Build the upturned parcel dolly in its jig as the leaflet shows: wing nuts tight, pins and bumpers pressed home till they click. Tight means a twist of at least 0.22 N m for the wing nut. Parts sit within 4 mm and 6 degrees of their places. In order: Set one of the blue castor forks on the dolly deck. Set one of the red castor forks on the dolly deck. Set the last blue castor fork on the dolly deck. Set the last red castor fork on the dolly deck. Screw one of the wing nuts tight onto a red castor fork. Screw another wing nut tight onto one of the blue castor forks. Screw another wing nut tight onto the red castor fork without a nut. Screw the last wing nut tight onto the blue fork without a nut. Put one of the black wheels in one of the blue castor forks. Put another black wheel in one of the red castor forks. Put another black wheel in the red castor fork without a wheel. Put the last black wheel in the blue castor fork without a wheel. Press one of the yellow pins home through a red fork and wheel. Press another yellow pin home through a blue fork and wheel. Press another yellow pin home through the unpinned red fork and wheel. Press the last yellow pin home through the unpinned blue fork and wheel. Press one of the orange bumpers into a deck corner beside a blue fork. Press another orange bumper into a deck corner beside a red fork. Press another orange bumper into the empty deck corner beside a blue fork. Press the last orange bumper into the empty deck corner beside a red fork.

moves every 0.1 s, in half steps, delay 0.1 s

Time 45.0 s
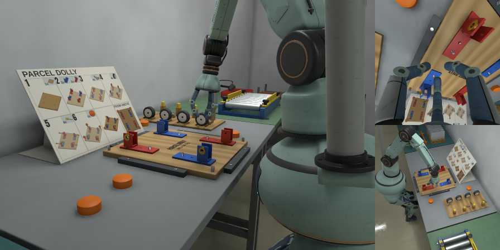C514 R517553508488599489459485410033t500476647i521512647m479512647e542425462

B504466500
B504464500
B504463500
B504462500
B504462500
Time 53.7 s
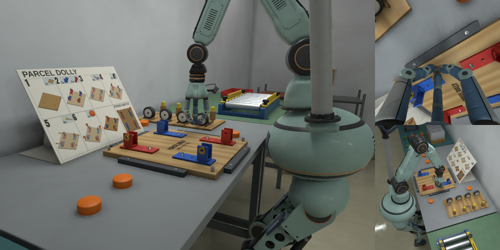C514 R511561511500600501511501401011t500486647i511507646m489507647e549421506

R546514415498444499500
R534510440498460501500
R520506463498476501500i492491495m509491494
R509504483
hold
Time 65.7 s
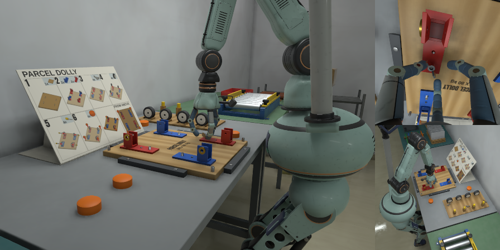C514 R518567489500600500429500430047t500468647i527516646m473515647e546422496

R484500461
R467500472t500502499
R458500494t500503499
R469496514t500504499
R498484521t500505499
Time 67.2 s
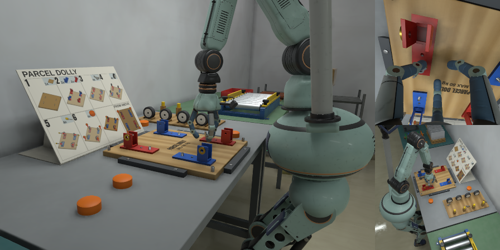C514 R517567483500600500429500430048t500467647i527516646m473515647e546422492

R466494512500498500500t500501500i491495500m504498500
R487480520500494500500
R507474525500494500500i496498500m504498500
R520482532i497498500m504497500
R523494537500498500500m504497500
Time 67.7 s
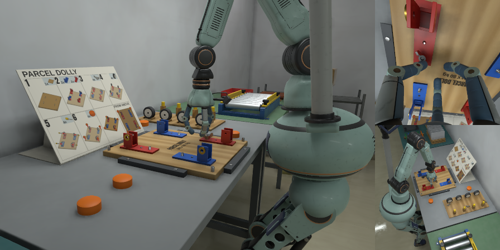C514 R513563487500600500431500428039t500468647i520512646m477513647e547421494

R523498537m504498500
R519496528t500505499i496498499m504498499
R510498514t500504500i499500500m502499500
Ri499500500
Rt500503499i496497498m505497498
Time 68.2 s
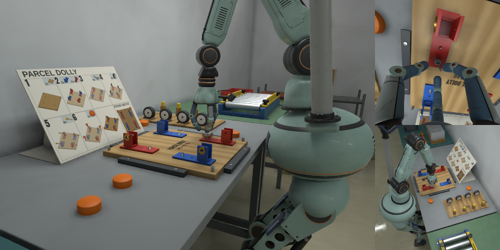C514 R518562494500600500431500427031t500471647i517510646m482510646e550419498

Rt500505500i501500500m500500501
Rt500505500m499501500
hold
Ri499500500m501499499
Rt500503499i495497498m506497498
R498504501500510500500t500502500i499499500m502499500
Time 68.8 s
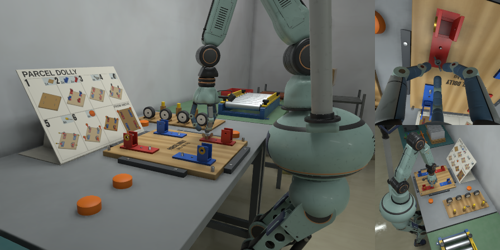C514 R517562494500600500431500427027t500477646i517510646m482510646e550419498

R499514502500532500500i502501501m498501501
R499522504500548500500
R501522504500552500500
R503514503500556500500
R505506503500562500500
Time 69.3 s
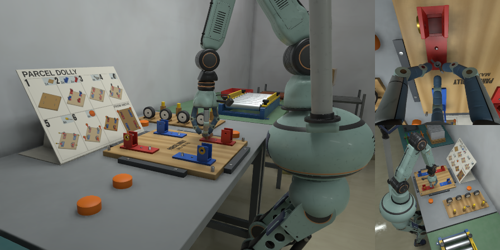C514 R517566494500600500413500451025t500479646i518510646m482510646e546422498

R503502503500564500500
R504500505500566500500
R506500505500566500500
R507500502500566500500
R506500500500566500500
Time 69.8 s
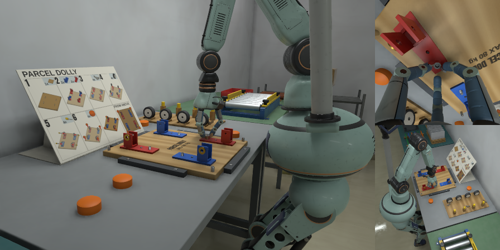C514 R519567496500600500400500510027t500479646i520510647m482510646e546422499

R506500498500568500500i498501499
R506500498500568500500
R504500499502566499500i497501499
R503500497502568499500i496501499
R503500495500568500500t500498501i494501499
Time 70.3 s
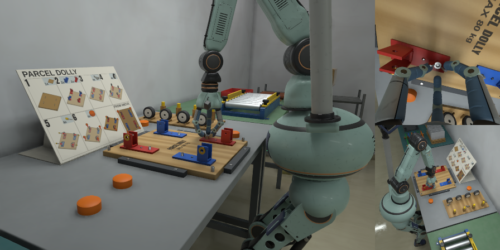C514 R520567496500600500425500566027t500480646i522510647m482510646e547422499

R501500496501558502500
R498500494501542502500i491501498
R496500495500530500500t500496502
R498500501500494500500t500495502i488501497
Ri486501497
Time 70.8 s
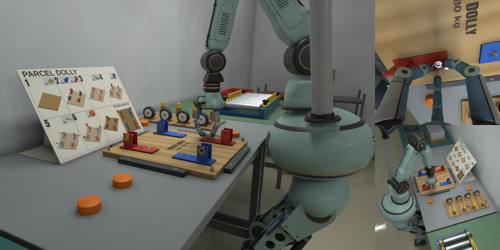C514 R522567495500600500461500592029t500481646i526509648m482510646e547421499

Rt500495501i485501496
Ri485502496
Rt500495501i484502496
R500500500500496500500i483502495
R499500502500476500500i482503495
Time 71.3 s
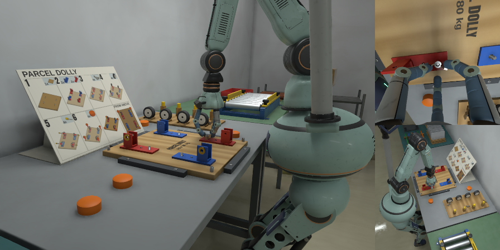C514 R522567495500600500453500588028t500479646i524509648m482510646e547421499

R497500503502460499500i482503495
R497500503502456499500t500496501i483503494
R499496502499460498500i484503495
R501482504499476498500t500499500
R500468506500490500500i491502496m497502500
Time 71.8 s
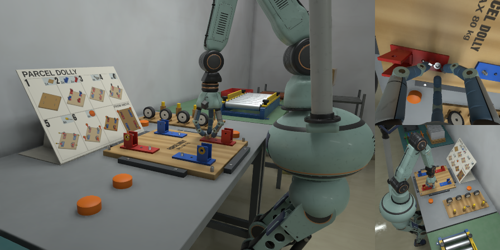C514 R521567496501600500427500568028t500475647i515513646m482510646e547422499

R499456519500490500500i493502496
R494452537500482500500i501500498
R485458561500470500500t500501499i511498503
R479470583500462500500i512497504
R475486606500456500500i510498503
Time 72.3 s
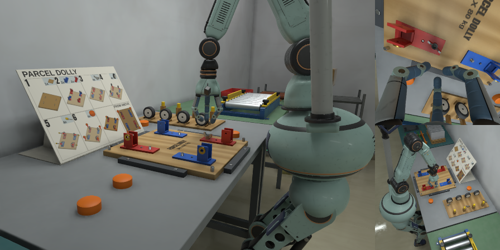C514 R518555506500600500415500553029t500476647i514513644m479512647e557416501

R472496617502450499500
R471500621502448499500
R471502621502450499500
R473502619502450501500
R473502621502450501500
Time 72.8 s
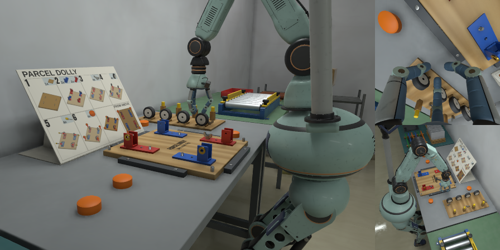C514 R511554537500600499401501511032t500476646i521512646m479512647e555419513

R473502621502450499500
R473502621502450499500
R471500621502450499500
R471502621502450501500
R473506612502450501500
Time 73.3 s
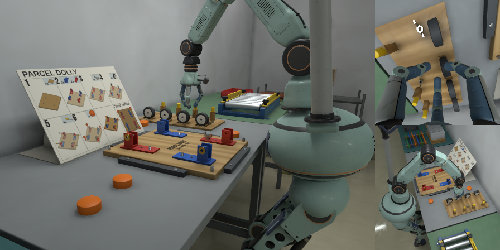C514 R504554570501600499406500465032t500476646i521512646m479512647e550429529

R475512606502452499500
R481522585502458499500
R487530560502468501500
R491530534502480501500
R496526514502488501500
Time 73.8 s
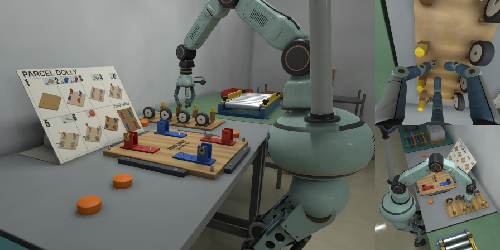C514 R498559593501600500426500433032t500476646i521512646m479512647e545442542

R499514502
hold
R500500500500500500500
hold
hold
hold
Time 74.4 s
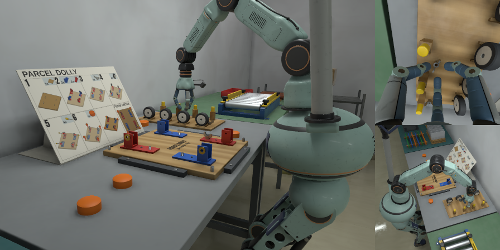C514 R498562594500600500428500430032t500476646i521512646m479512647e544445544

R498506501
R495514504
R493524506
R495534506500498500500t500504500i496498500m504497500
R497534505
R499530502t500504500i496498500m504497500
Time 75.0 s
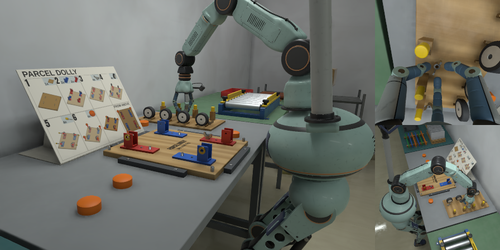C514 R497567595500600500429500430031t500477646i521512646m480512647e542449546

R500522500t500504500i496498500m504498500
R500512500t500504500i496498500m504498500
Rt500504500i496498500m504498500
Rt500504500i496497500m505498500
Rt500504500i496497500m505497500
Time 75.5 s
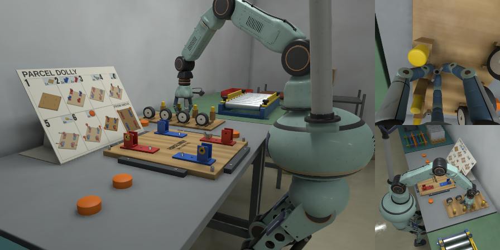C514 R497572595500600500429500430018t500483646i515509647m486508647e541452548

Rt500499500i495497500m500499500
Rt500501499i498499499m502498499
Rt500505498i495497497m506496497
Rt500510496i493495495m510494494
Rt500511495i490493494m512493493
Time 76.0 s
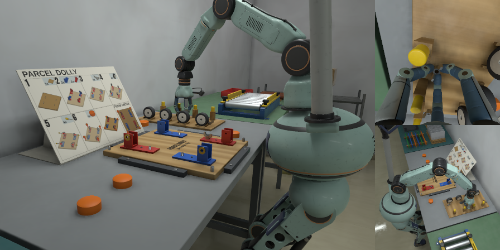C514 R497572595500600500429500430013t500484647i512507647m488507647e541452548

R500498500
R500486500m510493494
R499470498t500509496
R499444498500498500500
R500424494499494498500
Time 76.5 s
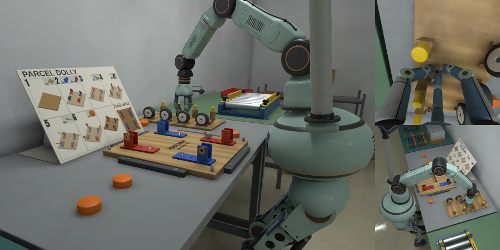C514 R497569595500600500429500430011t500485646i511507646m490507646e542450547

R501422477499488498500
R499432454500484500500
R499456425500478500500
R500482402500472500500
R500500387498470499500
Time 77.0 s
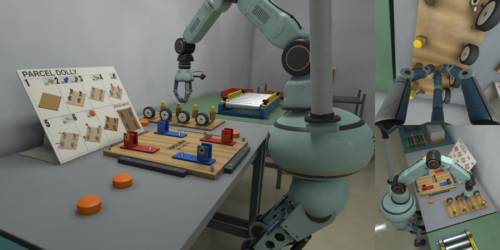C514 R497551585500600501438501421011t500485646i511507646m490507646e546436537

R500506381498470499500
R501508379498470501500
R501508377498472501500i491492495m509492495
R501508377499472498500
R501510377499470498500
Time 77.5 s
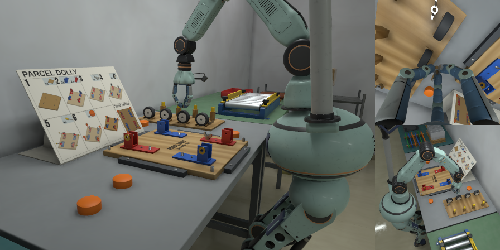C514 R497552553500600500462500407011t500485646i511507646m490507646e548427522

R499510377498470501500
R499508377498470501500
R500508381498472501500
R501508379498470501500
R501508377498470499500
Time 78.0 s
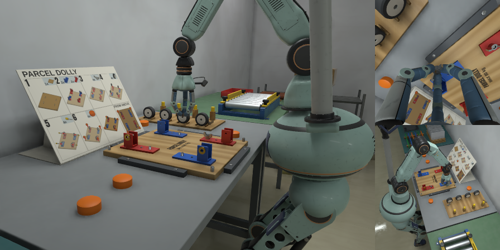C514 R497555520500600501490501401011t500485647i511506647m489506647e548422508

R499510377498470499500
R499510379498472501500
R499510379498472501500
R500508381498472499500
R499508379498470499500
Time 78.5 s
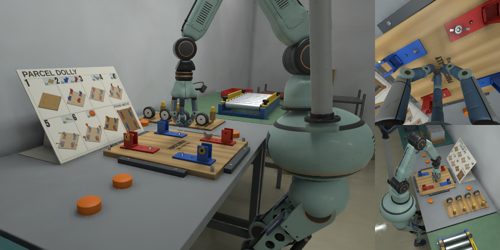C514 R498557486500600501518501402011t500485647i511506647m489506647e545422494

R498510380498470501500
R499514384498472501500
R499518400498476501500
R500520423498480501500
R498518451498486501500
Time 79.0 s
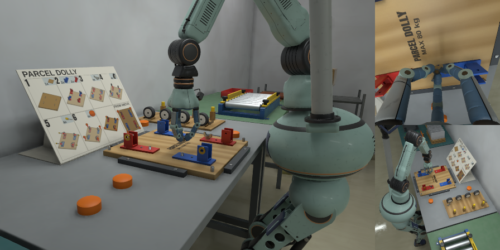C514 R498561455500600501543501410011t500485647i511506647m489506647e541426478

R499516475498492499500i492492494m508492494
R499508490
R501504498498498501500
hold
hold
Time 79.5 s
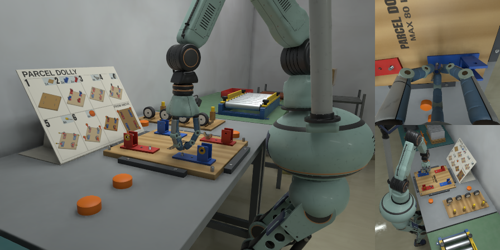C514 R498564448500600500550500413011t500485647i511506646m489506646e539429474

hold
R500500500502500501500
R502504499507500504500
R504508499510498505500
R502510499
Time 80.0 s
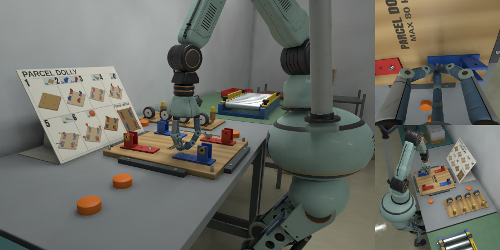C514 R498564448499600502550502413011t500485647i511506646m489506646e539429473

R500510500
R498510501t500511495i493492495m507493495
R500510500
R500512500
R500510500
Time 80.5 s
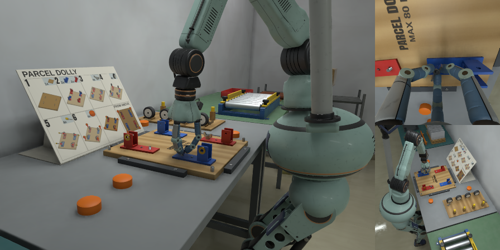C514 R498567448497600505551505414011t500485647i511506646m489506646e538431471

R500498500
hold
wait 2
R501500502
hold
R500500500500506500500
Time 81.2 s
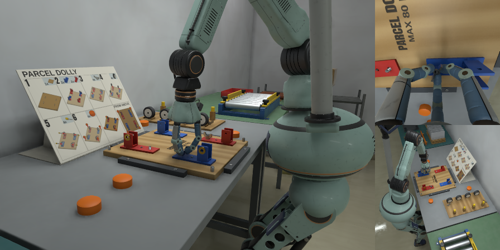C514 R498568448497600505551505414011t500485647i511506646m489506646e538431471

R498500501500538500500
R496500501500572500500
R496500501500586500500i493494496m506491496
R496500501500588500500
R496500501500588500500
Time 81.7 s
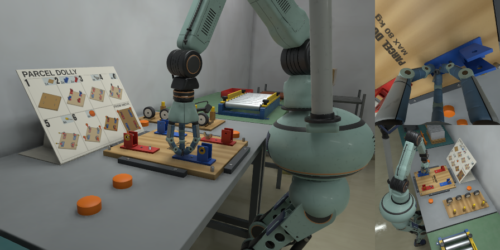C514 R498568448500600505501505400011t500485647i512505646m490508646e537432471

R496502501500588500500
R497502503500588500500
R499500502500582500500t500508496i494496497m504494497
R501498502495552504500t500503499i498499499m501497499
R502496501492520507500t500499500i501501500m499500500
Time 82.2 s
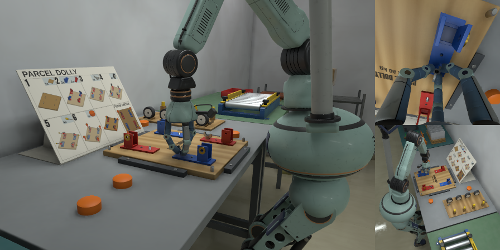C514 R498568448503600504431505428012t500485647i512505646m490507646e536433472

R504492499t500497500i503502500m497501500
R502490493t500495500i504502500m495502500
R504492484t500484499i514509500m483508499
R504496480t500487500i512508500m484507500
R501498475m489505500
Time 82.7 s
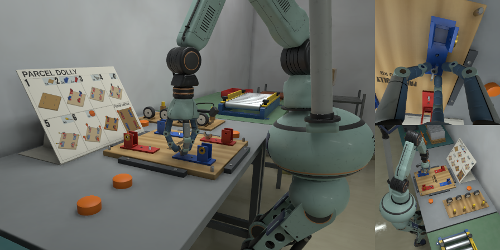C514 R498566446501600500428501431033t500474647i521511646m480513646e538431473

R495500470t500498500i504503500
R481500466
R467500468
R458500483
R460498506t500503499
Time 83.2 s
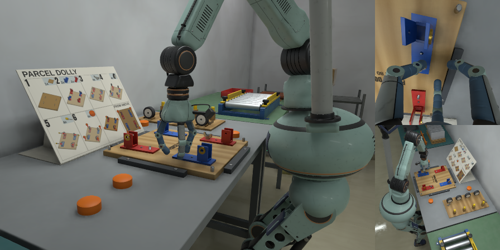C514 R494566438501600501428501431048t500466647i527515646m473516646e536433468

R485488519t500504499
R514482525t500505499
R518496540
R510514547t500500501
R516516525t500498500
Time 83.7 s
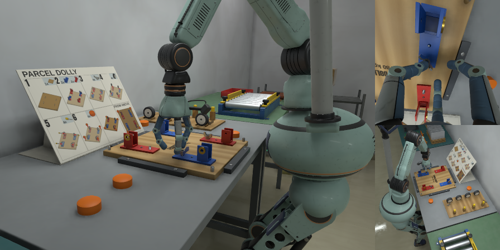C514 R493564445500600500428500431045t500471646i527515646m473516646e537432472

R529508493t500498500
R527502471
R513500461
R492500461500500500500
R473500466
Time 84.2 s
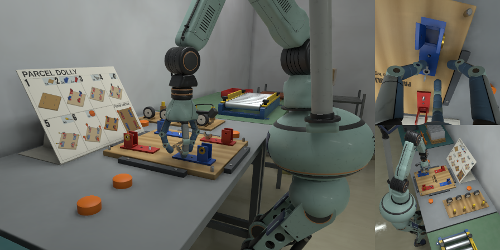C514 R497566441500600501428501431047t500467647i527515646m473516646e537432470

R460500485t500503500
R460498506
R485488519t500505499
R514480527
R518494540t500502499
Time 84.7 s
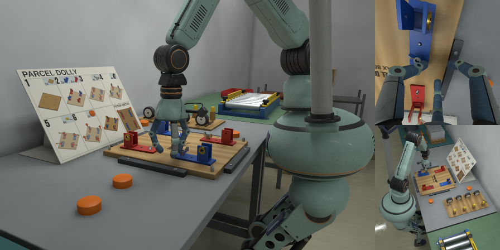C514 R491564440500600500428500431045t500471646i527515646m473516646e535434469

R512514548t500499500
R516518525t500498500
R527508494
R527500471
R513500461
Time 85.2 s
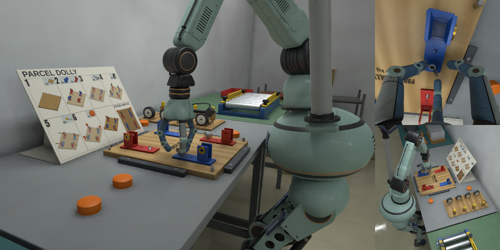C514 R496566445500600500428500431046t500469646i527515646m473516646e537432472

R492500461
R471500467t500501500
R460500485t500503500
R460498506
R487488519
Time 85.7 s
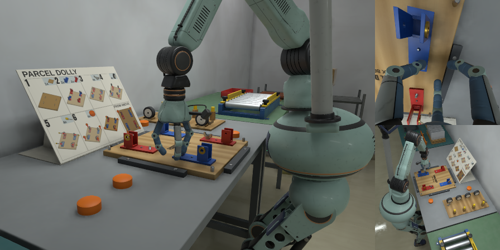C514 R492566438501600501428501431048t500466647i527515646m473516646e535434468

R512482528t500504499
R518496540
R512514547
R518516524t500499500
R527508494t500498500
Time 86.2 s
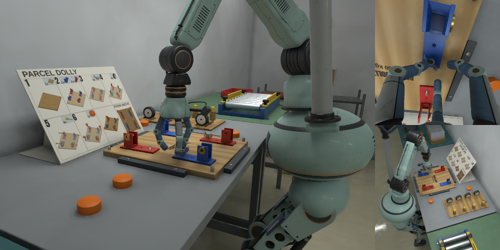C514 R493566447500600500428500431045t500471646i527515646m473516646e536432473

R527502471
R513500461
R492500459
R471500467
R461500487t500503500
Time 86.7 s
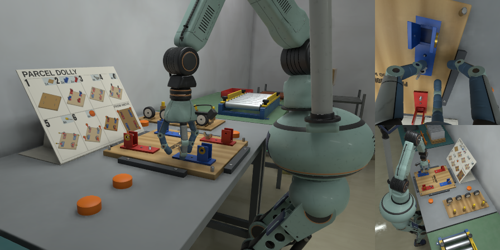C514 R496566439500600501428501431048t500466647i527515646m473516646e537432469

R460498506
R485488519t500505499
R514480527
R518494540t500502500
R512514548t500499500
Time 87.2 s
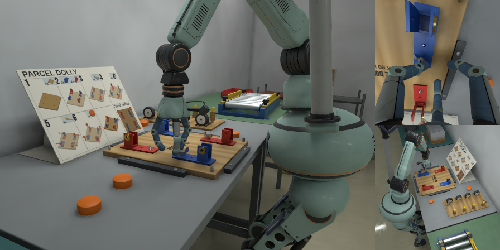C514 R492564442500600500428500431045t500471646i527515646m473516646e536433470

R518516524t500498500
R527506492t500498500
R527502471
R513500461
R492500459
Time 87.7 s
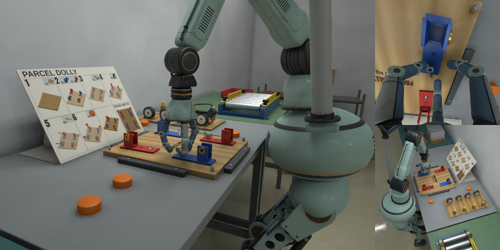C514 R497566443500600500428500431047t500468647i527515646m473516646e537432471

R471500467
R461502487
R461498508t500504499
R485488519
R514480525t500504499
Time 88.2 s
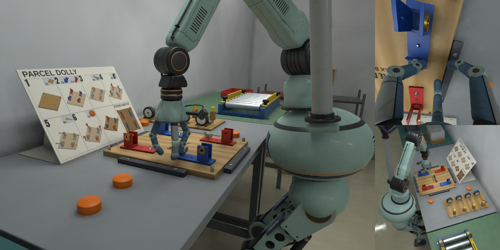C514 R490566439501600500428501431047t500468647i527515646m473516646e534435468

R518496540
R510514547t500499501
R518516524
R529508493t500499500
R527502471t500499500
